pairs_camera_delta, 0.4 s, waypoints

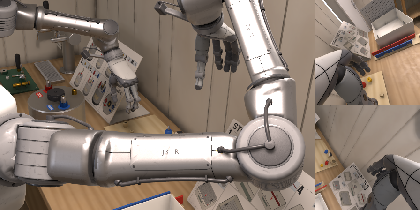R 118 -70 1064, -3 88 48, 58 -37 73, 104, tips 9 -10 133, 25 112 135, 7 113 135, -11 113 131. L -117 -4 1572, -4 88 47, -70 -36 61, 66, tips 12 -10 134, 26 -92 136, 7 -92 136, -11 -43 71. Base. Camera 980, 3 -88 -48

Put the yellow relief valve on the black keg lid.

R: position x=+0 y=+0 z=+0 rotation rx=+0.1 ry=+0.0 rz=+0.0 | L: position x=+128 y=+110 z=+11 rotation rx=+1.0 ry=-20.1 rz=-11.4 grip=-1 thumb thumb_x=+0 thumb_y=+0 thumb_z=+0 index index_x=+0 index_y=+0 index_z=+0 middle middle_x=+0 middle_y=+0 middle_z=+0 ring ring_x=+0 ring_y=+0 ring_z=+0 | base forward=+0 left=+0 turn_left=+0.0
